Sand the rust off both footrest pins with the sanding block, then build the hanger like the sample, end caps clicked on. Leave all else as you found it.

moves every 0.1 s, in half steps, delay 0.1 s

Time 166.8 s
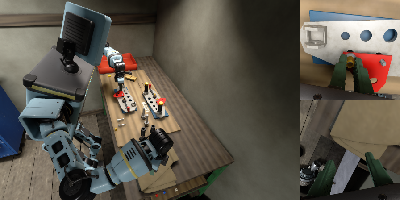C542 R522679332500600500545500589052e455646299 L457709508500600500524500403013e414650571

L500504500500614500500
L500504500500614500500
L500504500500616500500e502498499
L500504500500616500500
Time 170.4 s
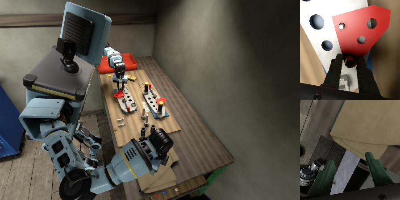C542 R522680332500600500545500589052e455646299 L457709508500600501400500496025e414650571

L500500500499386498500
L500500500500386500500
L500500500500386500500
L502500499500386500500e502498499
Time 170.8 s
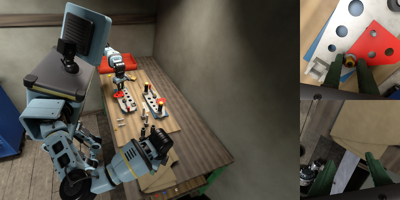C542 R522679332500600500545500589052e455646299 L457709508500600501439500421025e414651571

L500500500500386500500
L500500500500386500500
L500502500500384500500
L500500500500386500500e502498499
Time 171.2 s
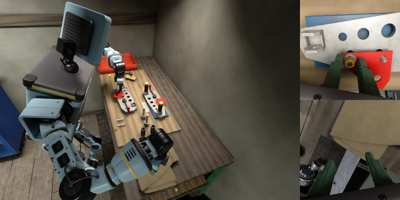C542 R522680332500600500545500589052e455646299 L457709507500600501522501402025e414651571

L500500500500386500500
L500500500500392500500
L500500500500424500500
L500500500500460500475
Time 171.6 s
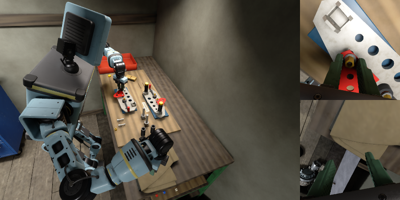C542 R522679332500600500545500589052e455646299 L457709507500600501588500453025e414651571

L500500500500484500500
hold
hold
hold
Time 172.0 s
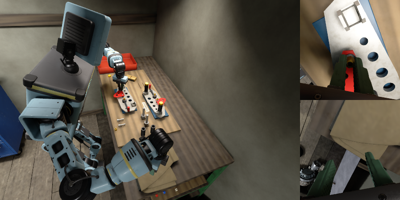C542 R522679332500600500545500589052e455646299 L457709508500600501595500470013e414651571

hold
L500500500500536500500
L500500500500574500500e502496499
L500500500500594500500
L500502500500602500500
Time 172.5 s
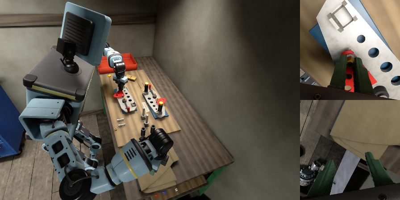C542 R522679332500600500545500589052e455646299 L457709508500600501583500445013e414651571

L500502500500604500500
L500502500500604500500e502498499
L500502500500604500500
L500502500500604500500
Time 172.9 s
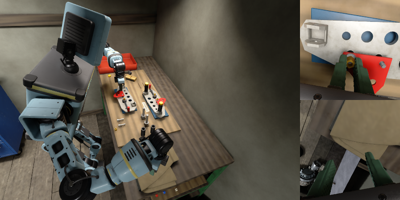C542 R522679332500600500545500589052e455646299 L457709508500600501520501402013e414651571

L500502500500604500500
L500502500500604500500e502496499
L500502500500604500500
L500502500500604500500
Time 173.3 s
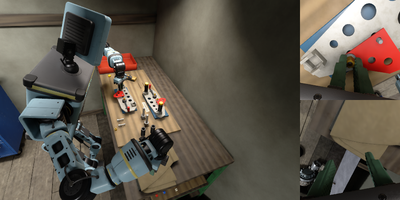C542 R522679332500600500545500589052e455646299 L457709508500600501444500417013e414650571

L500502500500604500500
L500502500500604500500
L500502500500606500500e502496499
L500502500500606500500
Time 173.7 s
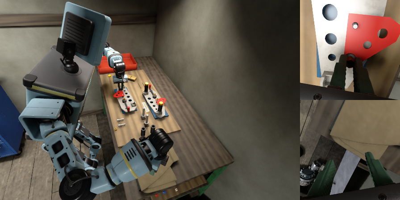C542 R522680332500600500545500589052e455646299 L457709507500600501402500482013e414651571

L500502500500604500500
L500502500500604500500
L500502500500604500500
L500502500500604500500e500494503
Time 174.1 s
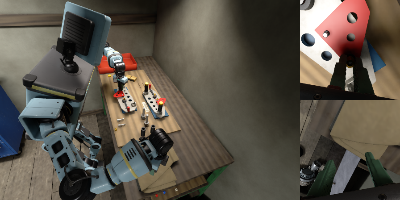C542 R522680332500600500545500589052e455646299 L457709508500600501414499550013e414650571

L500502500500606500500
L500502500500600500500
L500502500500572500500
L500502500500540500500
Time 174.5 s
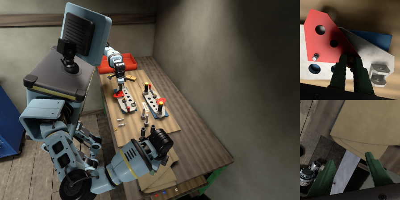C542 R522679332500600500545500589052e455646299 L457709508500600501483499598014e414650571

L500502500500520500500
hold
hold
L500502500500502500512
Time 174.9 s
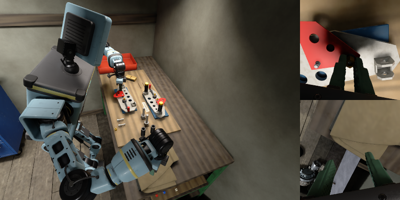C542 R522679332500600500545500589052e455646299 L457709508500600501501499600014e414650571

hold
hold
hold
hold
hold
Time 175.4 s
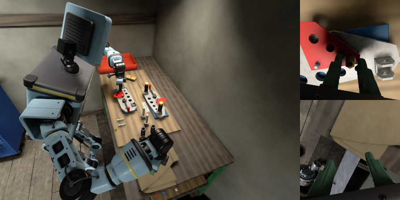C542 R522679332500600500545500589052e455646299 L457709508500600501502499600026e414650571

L498478507500496500516
L495460519500492500500
L485466549500484500500
L475484582500476500500
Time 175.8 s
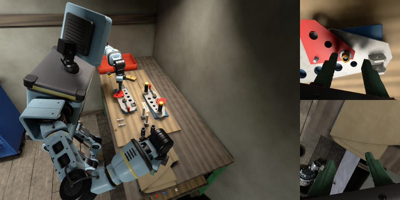C542 R522679332500600500545500589052e455646299 L456704511500600500497500600042e411648572

L470498599500474500500
L469506601500472500500
L469508601500472500500
L469510601501472502500e409492486
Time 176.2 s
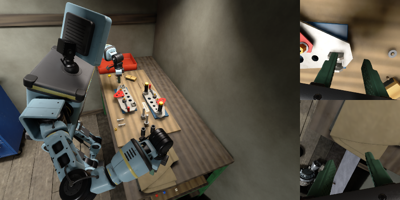C542 R522679332500600500545500589052e455646299 L449704532500600500476500597042e387645573

L471518597501472502500e423496485
L472526589502472499500e439494483
L480538563502478499500e466496488
L490542533501486502500
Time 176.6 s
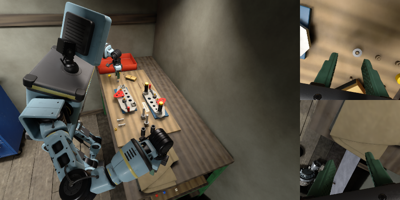C542 R522679332500600500545500589052e455646299 L443708551500600500459500591042e369643570

L497528512500492500500
L499512506
hold
hold
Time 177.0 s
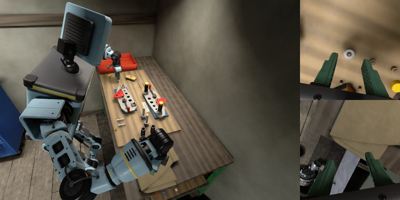C542 R522679332500600500545500589052e455646299 L442714556500600500452500588042e367643569

hold
L504510499
L506520501
L503528500
L500534500
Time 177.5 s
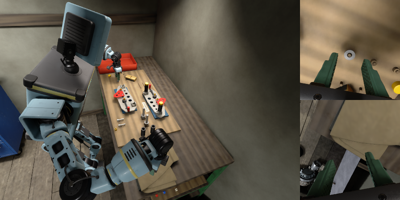C542 R522679332500600500545500589052e455646299 L443716556500600500452500588042e369643570

L500530500
L502522499
L500512500
L500504500
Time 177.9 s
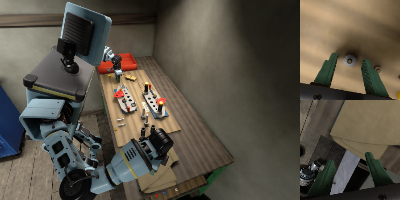C542 R522679332500600500545500589052e455646299 L443722556500600500453500588042e371643570

hold
L500500500500498500460
L500500500500498500460
L500500500500500500460
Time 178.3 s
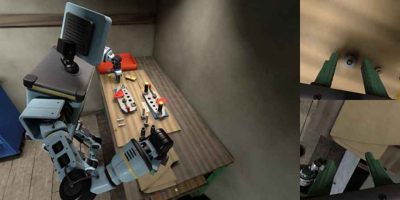C542 R522679332500600500545500589052e455646299 L443723556500600500452500588041e371643570

hold
hold
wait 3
L500474500
L502446496500502500500
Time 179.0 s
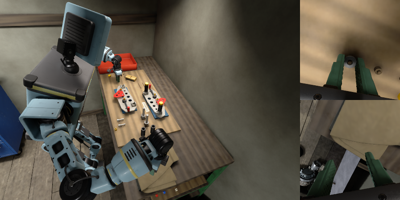C542 R522679332500600500545500589052e455646299 L443723556500600500452500588020e371643570

L508430474501512502500e496506501
L514428449501524502500
L524440429500532500500
L528460415498536501500
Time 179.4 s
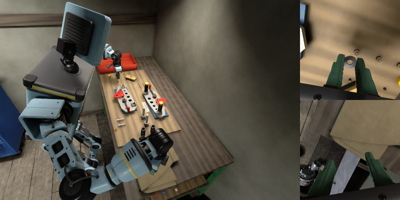C542 R522679332500600500545500589052e455646299 L444709550500600501460499592020e371644570

L530474407498536501500
L530482401500536500500
L530488401500536500500
L532490403500538500500
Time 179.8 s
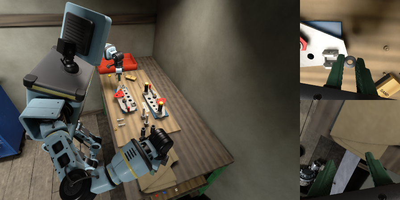C542 R522679332500600500545500589052e455646299 L451702530500600501487499599020e388645574

L532492403498538501500
L532492403498536501500e623504479
L530500407500534500500e618500470
L527510414499532498500
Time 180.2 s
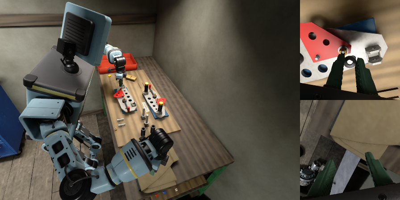C542 R522679332500600500545500589052e455646299 L458700508499600501515499599020e414647571

L519524440497526500500
L509532468500518500500
L503524488500508500500
L502512496499504498500
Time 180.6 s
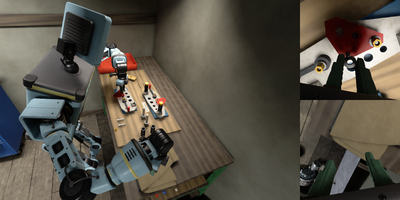C542 R522680332500600500545500589052e455646299 L462704495500600501535499594020e431650565

hold
L500502500500500500500
L500500500
hold
L500500500
L500508500
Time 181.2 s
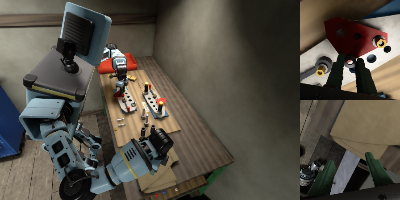C542 R522679332500600500545500589052e455646299 L463706494500600501536499593020e432651565

L498518501
L498522501
L500520500
L500512500
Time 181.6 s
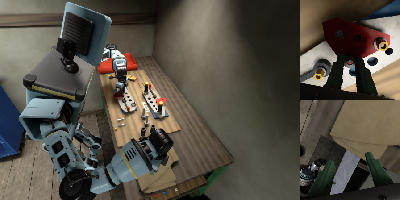C542 R522679332500600500545500589052e455646299 L462708494500600501536499593020e431652565

L500504500
hold
hold
L500500500500500500512
hold
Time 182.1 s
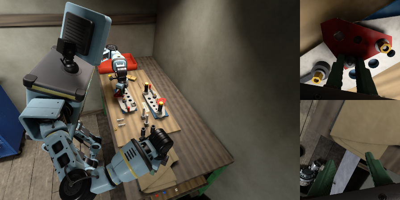C542 R522679332500600500545500589052e455646299 L462711494500600501536499593020e431653565

hold
hold
hold
hold
L500476497500500500506
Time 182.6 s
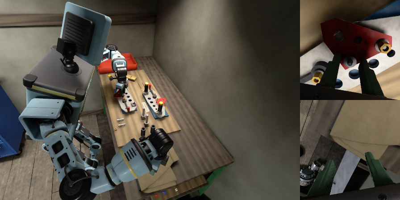C542 R522679332500600500545500589052e455646299 L462711494500600501536499593032e431653565

L502454489500496500500
L501454462500480500500
L498468431500464500500e573486457
L499486413500456500500e589492439
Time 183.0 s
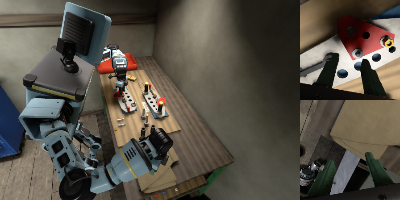C542 R522679332500600500545500589052e455646299 L462702488500600501526499597038e436650562

L497500404500452500500e593504424
L498508401498450501500e587510416
L498514401498450501500
L498516401500450500500
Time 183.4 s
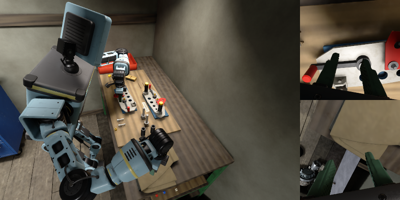C542 R522679332500600500545500589052e455646299 L462703467500600501490499600038e456650546

L498514401500450500500
L499514403499450498500
L498514401499450498500
L498514401498452501500
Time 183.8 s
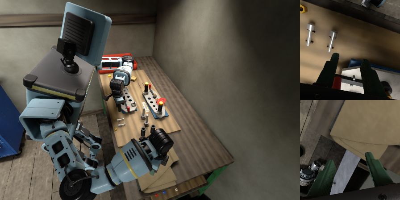C542 R522679332500600500545500589052e455646299 L462706445501600502454499589038e470654524

L497514404498452501500
L498516406499452498500
L498518408499454498500
L497522434499464498500
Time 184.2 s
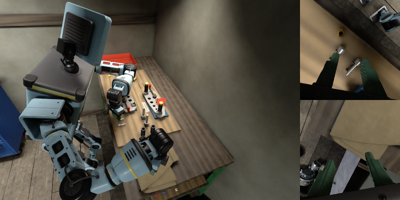C542 R522679332500600500545500589052e455646299 L461710424501600502425500566038e476658501

L500524460499476498500
L501518482498488501500
L500510493498496501500
hold
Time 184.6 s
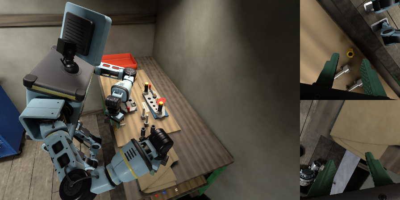C542 R522679332500600500545500589052e455646299 L461714416501600501415500553038e476661491

hold
hold
L502510503500522500500
L502520506500544500500
L501532504500552500500
